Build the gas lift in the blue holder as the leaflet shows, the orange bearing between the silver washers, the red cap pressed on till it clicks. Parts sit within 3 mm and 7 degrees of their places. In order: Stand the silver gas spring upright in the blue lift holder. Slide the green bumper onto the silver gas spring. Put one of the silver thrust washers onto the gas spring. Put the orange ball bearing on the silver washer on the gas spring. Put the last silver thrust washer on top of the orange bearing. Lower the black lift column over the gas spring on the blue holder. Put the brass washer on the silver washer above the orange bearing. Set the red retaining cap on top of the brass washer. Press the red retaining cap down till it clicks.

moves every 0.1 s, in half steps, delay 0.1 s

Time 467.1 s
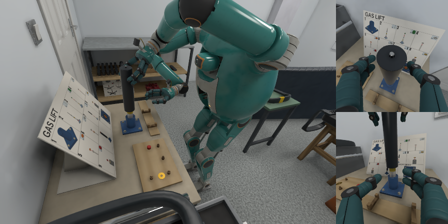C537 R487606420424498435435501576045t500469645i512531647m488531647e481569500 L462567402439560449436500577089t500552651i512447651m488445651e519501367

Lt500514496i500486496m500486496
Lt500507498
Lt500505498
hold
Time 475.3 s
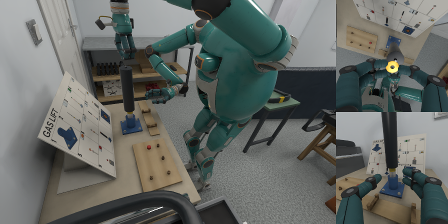C537 R486606421424498435435501576045t500469645i512531647m488531647e481570500 L462549399500600499442501581019t500520630i512484630m488484630e524495357

hold
hold
hold
L497514497
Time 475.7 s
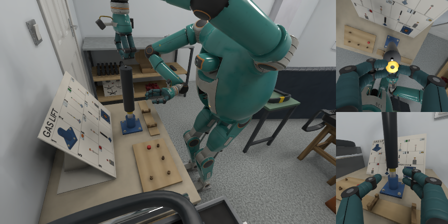C537 R487606420424498435435501576045t500469645i512531647m488531647e481569500 L461549400500600500441500581019t500520630i512484630m488484630e524496358

L495528495
L497532493
L497526495
L500518498
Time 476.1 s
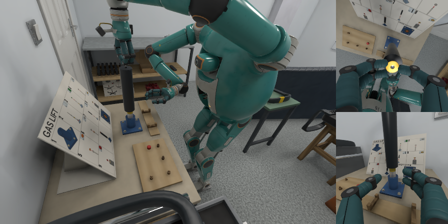C537 R486606420424498435435501576045t500469645i512531647m488531647e481570500 L461555399500600500441500581019t500520630i512484630m488484630e523498357

L503512503
L503508505
L502506502
L500510500
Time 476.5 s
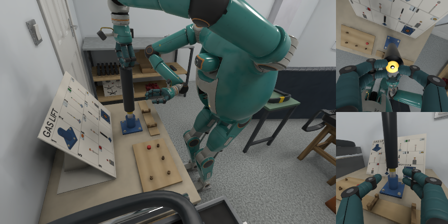C537 R487606420424498435435501576045t500469645i512531647m488531647e481569500 L461557400500600500441500581019t500520630i512484630m488484630e523499356

L500514500
L500512500
Li500503500m500502501
hold
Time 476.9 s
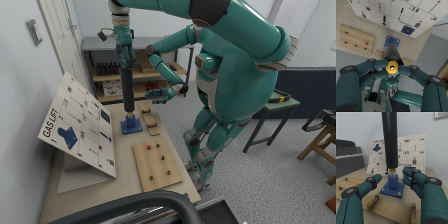C537 R487606420424498435435501576045t500469645i512531647m488531647e481569500 L461558400499600500441499581018t500520629i512485630m488485629e523499356

hold
L500490498
L500466500
L500454502t500496499i500503499m500503499e507472514
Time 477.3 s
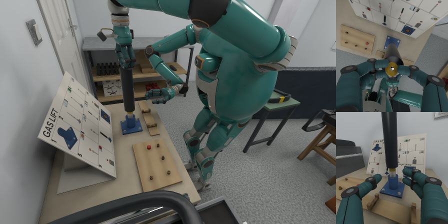C537 R486606420424498435435501576045t500469645i512531647m488531647e481570500 L461557399500600500441500581016t500519629i512486630m488486630e523499356

L502458502t500497499m500502499e505476513
L500474500
Lt500499500i500502500m500501500
L500500500t500499500i500502500m500501500
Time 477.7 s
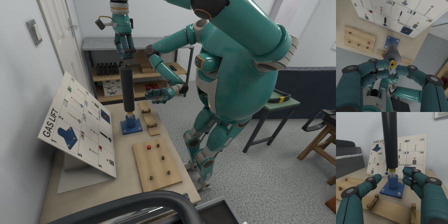C537 R487606420424498435435501576045t500469645i512531647m488531647e481569500 L461549400500600500441500581011t500516628i512488630m488488629e524495358

Lt500496501i500504501m500504501
Lt500495501i500504501
Li500504501m500504501
Lt500496500i500505500m500505500
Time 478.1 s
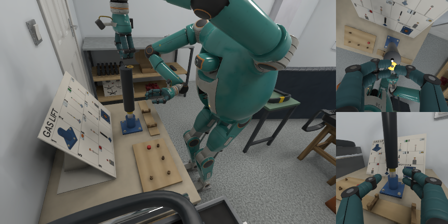C537 R487606420424498435435501576045t500469645i512531647m488531647e481569500 L461549400500600500441500581003t500512629i512492631m488491630e524495358

L502504500t500509500i500489500m500489500
L507508506t500513500i500484500m500485500
L510512509
L512512509
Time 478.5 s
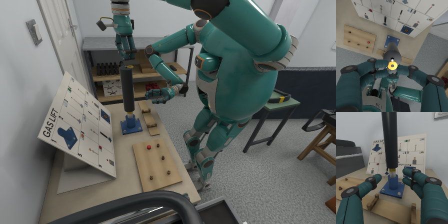C537 R487606420424498435435501576045t500469645i512531647m488531647e481569500 L462550401500600500441500581020t500520630i512483631m488482631e524495358

L512512509
L510512509
L508514508
L507512506
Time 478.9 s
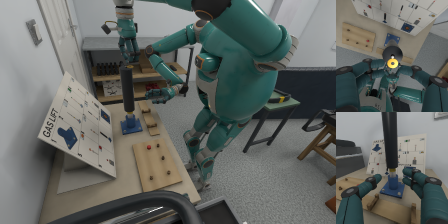C537 R487606420424498435435501576045t500469645i512531647m488531647e481569500 L465553402500600500441500581029t500524629i512478631m488478631e524496357

L503512503
L502512500
L502512500
L500512500
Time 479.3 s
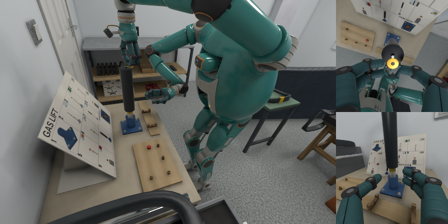C537 R486606420424498435435501576045t500469645i512531647m488531647e481569500 L465556403500600500441500581029t500524630i512478631m488478631e524496356

hold
L500504500
hold
hold
hold
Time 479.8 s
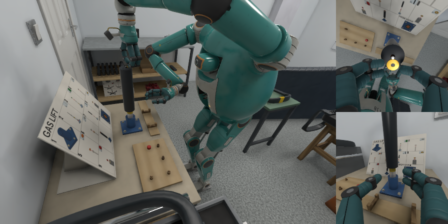C537 R487606420424498435435501576045t500469645i512531647m488531647e481569500 L466557403500600500441500581029t500524630i512478631m488478631e524497356

L498504500
L498510502
L500512502
L500508500
hold
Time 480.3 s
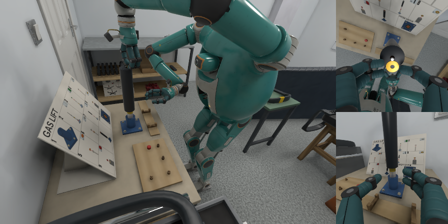C537 R486606420424498435435501576045t500469645i512531647m488531647e481569500 L465559403500600500441500581029t500524630i512478631m488478631e524498356

hold
L500502500t500497500i500501500m500502500
Lt500493500i500505500m500505500
Lt500494500m500505500
Li500504501m500505500
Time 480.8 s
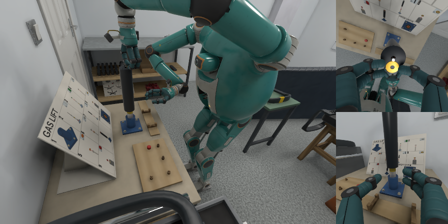C537 R487606420424498435435501576045t500469645i512531647m488531647e481569500 L465559403500600500441500581021t500519629i512481630m488481631e524498356

L500502500500502500500t500498500i500504501m500505500
L500502500t500502499i500501500m500501499
Lt500499498i500501499m500502498
Lt500498497i500501498
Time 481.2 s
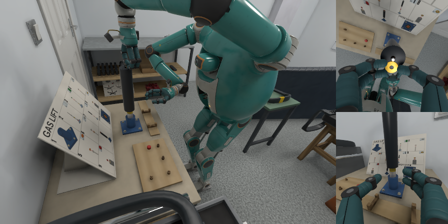C537 R487606420424498435435501576045t500469645i512531647m488531647e481569500 L465559403500600500442500581019t500519629i512483630m488484631e524498356

Lt500497498i500501499
Lt500496499i500502500m500503500
Li500503500
L500494500m500503499
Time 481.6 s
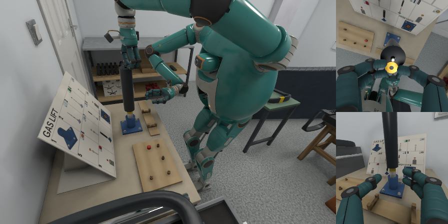C537 R487606420424498435435501576045t500469645i512531647m488531647e481569500 L465559403500600500442500581018t500519629i512483630m488483631e524498355

L498490500
L498486500
L498488500
L495490497
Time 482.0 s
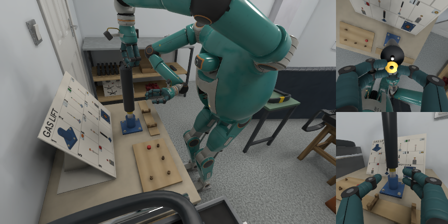C537 R486606420424498435435501576045t500469645i512531647m488531647e481569500 L465557403500600500442500581018t500519629i512483630m488484631e524498356

L491492494
L488496491
L484500488
L482502488
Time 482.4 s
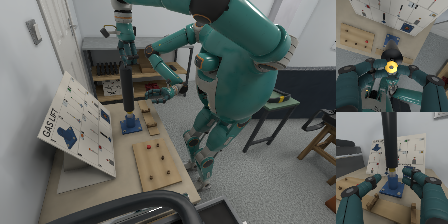C537 R486606420424498435435501576045t500469645i512531647m488531647e481569500 L463556401500600500442500581018t500519629i512483630m488484631e524497356

L484502490
L491500494
hold
hold
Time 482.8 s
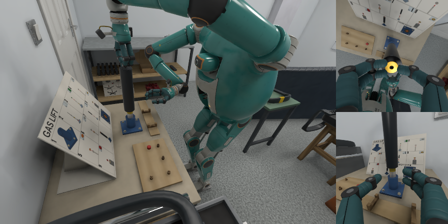C537 R486606420424498435435501576045t500469645i512531647m488531647e481569500 L460556400500600500442500581018t500519629i512483630m488484631e523499358

hold
L502502502
L503504505
L503504503
L502504500
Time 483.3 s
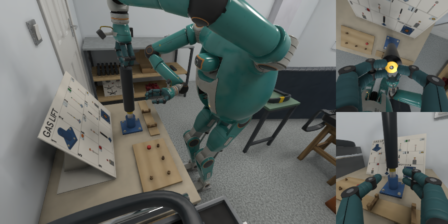C537 R486606420424498435435501576045t500469645i512531647m488531647e481569500 L461556400500600500442500581018t500519629i512483630m488484631e523499357

L500506500
L500506500
L500506500
L500508500
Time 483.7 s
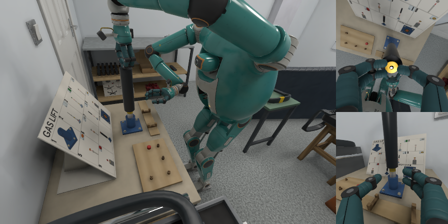C537 R487606420424498435435501576045t500469645i512531647m488531647e481569500 L461557400500600500442500581018t500519629i512483630m488484630e523499357

hold
hold
L500502500
L502498500
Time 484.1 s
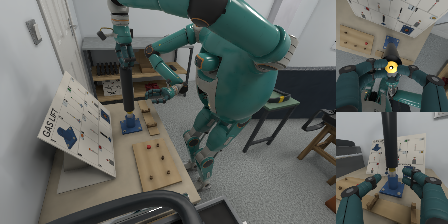C537 R487606420424498435435501576045t500469645i512531647m488531647e481569500 L461558400500600500442500581017t500518629i512484630m488484630e522499357

hold
L502498500
L502500500
L500502500
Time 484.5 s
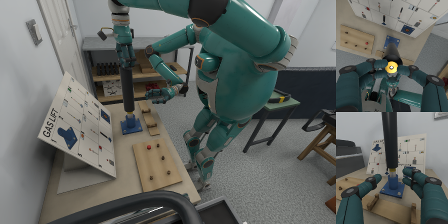C537 R487606420424498435435501576045t500469645i512531647m488531647e481569500 L461557400500600500442500581017t500518629i512484630m488484630e523499357

L500504498
L500506500t500498499m500502500
hold
hold
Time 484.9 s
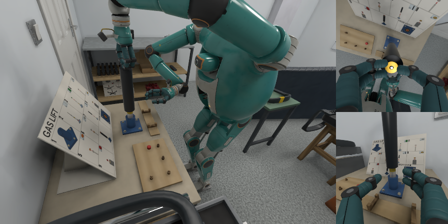C537 R486606420424498435435501576045t500469645i512531647m488531647e481569500 L461558400500600500442500581017t500518629i512484630m488484630e523499357

hold
L498504500
L498506500i500501499
Lt500499500m500501500
L500502498t500501500i500499500m500499500
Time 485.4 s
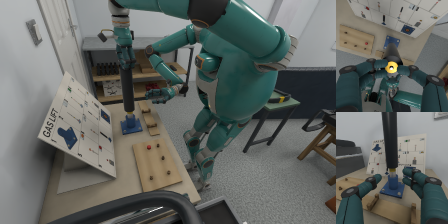C537 R486606420424498435435501576045t500469645i512531647m488531647e481569500 L461559400500600500442500581017t500518629i512484630m488484630e522500357

Lt500503500i500497500m500498500
L500500500t500504500i500496500m500496500
L500498500t500505500i500495500m500495500
L502492498t500502500i500497500
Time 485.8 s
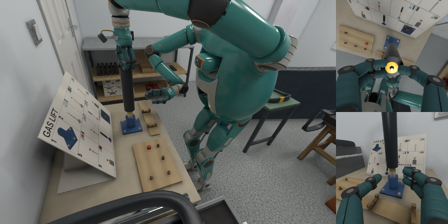C537 R487606420424498435435501576045t500469645i512531647m488531647e481569500 L461559400500600500442500581022t500521629i512482630m488482630e522500357

L506472491500498500500i500498500m500498500
L515454479500494500500
L537462455500490502500
L558484435499486504500e554472424
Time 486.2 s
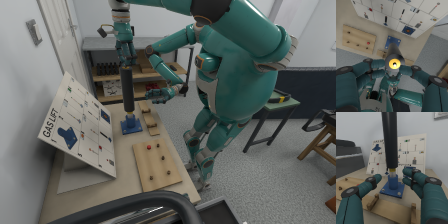C537 R486606420424498435435501576045t500469645i512531647m488531647e481569500 L463553398500600500440500580027t500523629i512479630m488478631e524497355

L565520433500486502500e555486422
L564548443500488500500
L556568453500492500500
L548580462500496500500
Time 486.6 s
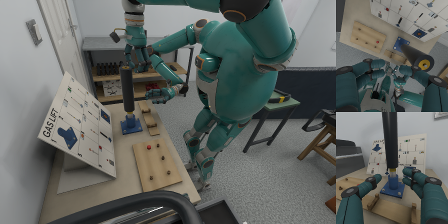C537 R487606420424498435435501576045t500469645i512531647m488531647e481570500 L476556384497600500433498574027t500523629i512479630m488478631e536494338

L541590466500496498500
L533592471
L527596473e507534477
L520596474
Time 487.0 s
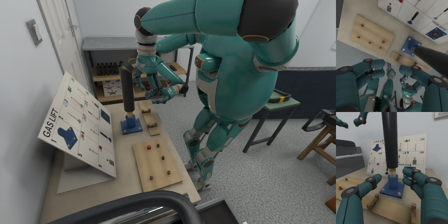C537 R487606420424498435435501576045t500469645i512531647m488531647e481570500 L485576376498600500430499572027t500523629i512479630m488478631e541502327

L516598475
L512600476500500498500
L505600477
L503598478500502500500
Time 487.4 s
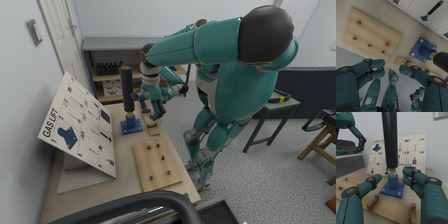C537 R487606420424498435435501576045t500469645i512531647m488531647e481570500 L489598371499600500431499572027t500523629i512479630m488478631e541511324

L501598480500502498500e488548499
L498592481
L498576483500502500500
L499556487
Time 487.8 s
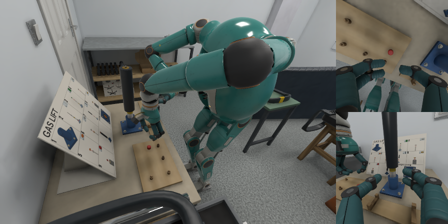C537 R487606420424498435435501576045t500469645i512531647m488531647e481570500 L489619366500600500431500573027t500523629i512479630m488478631e538523323

L499530494
hold
hold
hold
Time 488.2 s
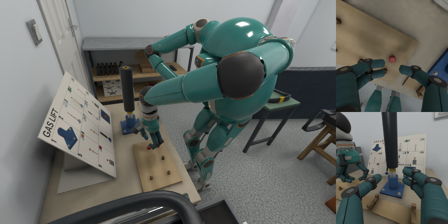C537 R486606420424498435435501576045t500469645i512531647m488531647e481569500 L489627364500600500432500573027t500523629i512479630m488478631e538528324

L498522498
L498544498
L500548498
L498536500t500495500i500504500m500504500
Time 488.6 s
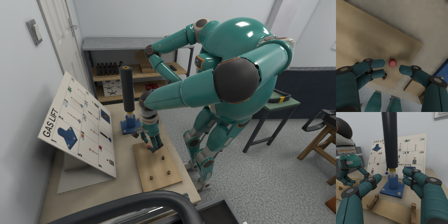C537 R487606420424498435435501576045t500469645i512531647m488531647e481570500 L489633364500600500432500573027t500523629i512479630m488478631e537531324

L500522500t500494500i500505500m500505500
Lm500505500
Lt500497500i500505500m500505500
Lt500498500i500505500m500505500
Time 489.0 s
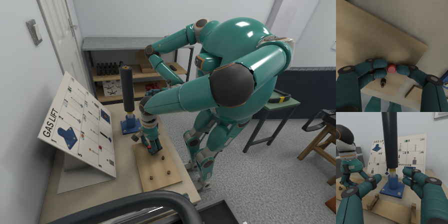C537 R487606420424498435435501576045t500469645i512531647m488531647e481569500 L489637364500600500432500573017t500517629i512483630m488483630e536534325

L500502500500502500500t500498500m500505500
Lt500497500i500504500m500504500
Lt500499500i500504500m500504500
Lt500501500i500500501m500500501
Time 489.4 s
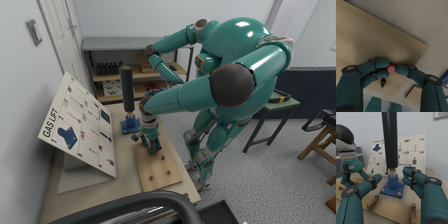C537 R487606420424498435435501576045t500469645i512531647m488531647e481570500 L489637364500600500433500574011t500515629i512487630m488488630e536534325

Lt500499499i500501499m500501499
Lt500496498i500502499m500502499
hold
Li500503499
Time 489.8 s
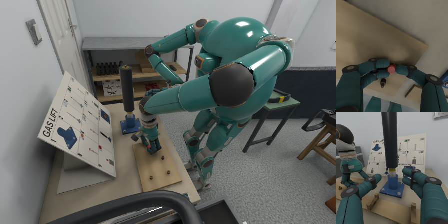C537 R487606420424498435435501576045t500469645i512531647m488531647e481570500 L489637364500600500433500574010t500515629i512488630m488489630e536534325

L502500500m500503499
L502492500
L500484500
L498474500
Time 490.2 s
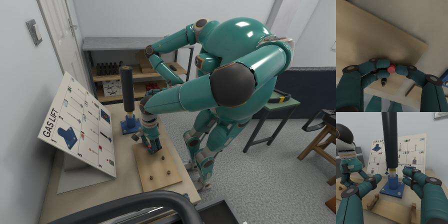C537 R486606420424498435435501576045t500469645i512531647m488531647e481570500 L489636364500600500433500574009t500515629i512488630m488489630e536534325

L500468500
L497450503e505464497
L496432507e505454497
L491414514e506448499
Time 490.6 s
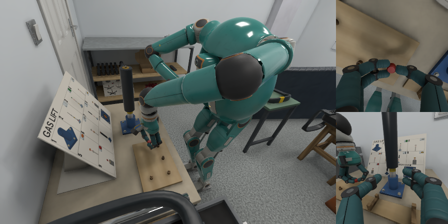C537 R486606420424498435435501576045t500469645i512531647m488531647e481570500 L489626364499600500433500574009t500515629i512488630m488489630e537529324

L489406520502498500500e506450501
L485400521e507448504
L487406522e505452507
L486402524
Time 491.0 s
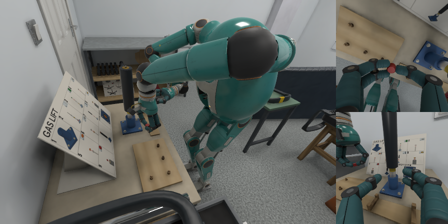C537 R486606420424498435435501576045t500469645i512531647m488531647e481570500 L486605369499600501432499573009t500515629i512488630m488489630e539517324

L486404524500498500500
L484404525502498500500
L486406527
L485406529
